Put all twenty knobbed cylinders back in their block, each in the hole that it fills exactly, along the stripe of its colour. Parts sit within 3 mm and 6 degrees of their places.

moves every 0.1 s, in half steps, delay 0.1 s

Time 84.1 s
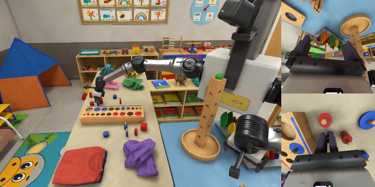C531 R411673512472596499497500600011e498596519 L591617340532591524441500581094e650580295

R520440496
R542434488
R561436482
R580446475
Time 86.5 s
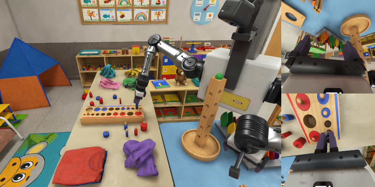C531 R492658488472596499497500600011e530565548 L591617340532591524441500581094e650580295

R500500500
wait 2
R500504500
R498508499
R498512499
R500516500
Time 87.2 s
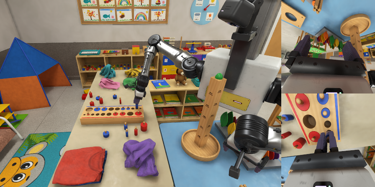C531 R491659488472596499497500600011e529565548 L591617340532591524441500581094e650580295

R502522501
R502526501
R500524500
R500522500
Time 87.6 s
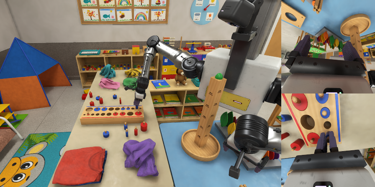C531 R492663488472596499497500600011e527567547 L591617340532591524441500581094e650580295

R500520500
R500520500
R500518500
R500516500500500500510
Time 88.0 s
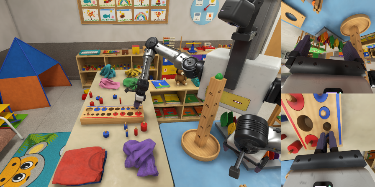C531 R491668488472596499497500600011e525569546 L591617340532591524441500581094e650580295

R499510502500500500508
hold
hold
R500500500
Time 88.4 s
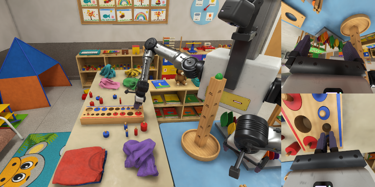C531 R491670488472596499497500600012e523570545 L591617340532591524441500581094e650580295

hold
R500498500500500500507
R500488500
R499474496
R495470477499500496500
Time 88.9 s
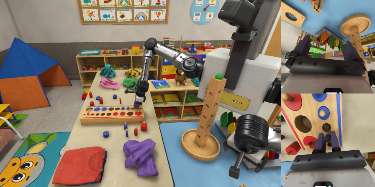C531 R491669488472596499497500600019e524569546 L591617340532591524441500581094e650580295

R489472456501500492500
R483480429502500488500
R480486412500500487500
R477494402499500489500
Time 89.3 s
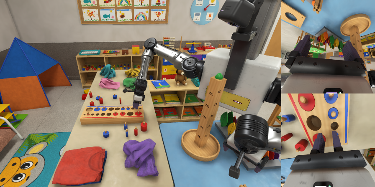C531 R490663480477597500497500600026e521571544 L591617340532591524441500581094e650580295

R476496400499500489500
R475498397501500490500
R475500397501500490500
R476502400499500489500
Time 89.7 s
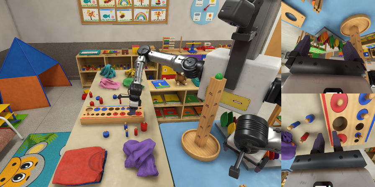C531 R485662460485599500497500600026e507583532 L591617340532591524441500581094e650580295

R478504405499500489500
R482506414499500489500e455538424
R484508425499500489500e463530431
R487510443499500489500e474522445
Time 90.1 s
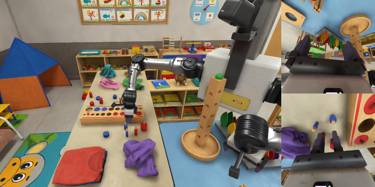C531 R480663440493600500497500600026e497593517 L591617340532591524441500581094e650580295

R492514460501500490500
R495512477500500494500
R497512491
hold
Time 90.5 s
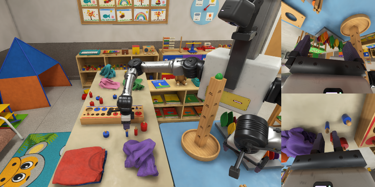C531 R478665431500600500497500600026e492597508 L591617340532591524441500581094e650580295

R502504501
hold
hold
hold
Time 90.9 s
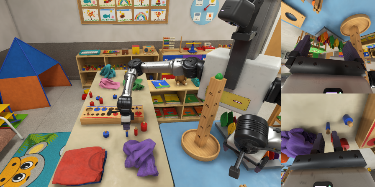C531 R478666430500600500497500600026e492597508 L591617340532591524441500581094e650580295

hold
R498506499
R498514499
R500520500
R500522500500500500493
